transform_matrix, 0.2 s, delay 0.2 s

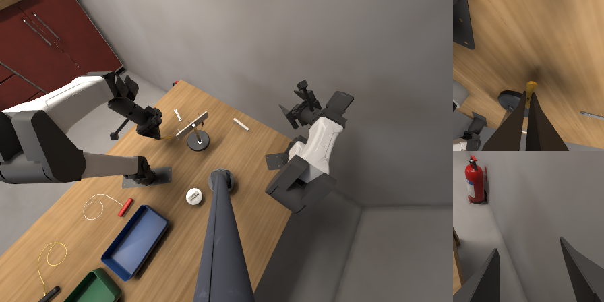R 284 -314 116, 81 16 -56, 45 -77 44, 75. L 206 238 64, -17 -49 -86, 97 7 -24, 7. Camera -105 -7 619, 36 -5 -93, -13 -99 0
right matrix: 0.365 0.454 0.813 0.284 0.616 -0.772 0.155 -0.314 0.698 0.444 -0.561 0.116; gripper: 0.075
left matrix: -0.173 0.969 -0.174 0.206 0.871 0.068 -0.487 0.238 -0.460 -0.236 -0.856 0.064; gripper: 0.007

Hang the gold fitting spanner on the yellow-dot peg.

right matrix: 0.364 0.455 0.813 0.284 0.616 -0.772 0.156 -0.314 0.698 0.444 -0.561 0.116
left matrix: -0.424 0.871 -0.247 0.212 0.832 0.266 -0.487 0.217 -0.359 -0.412 -0.837 0.083; gripper: 0.000
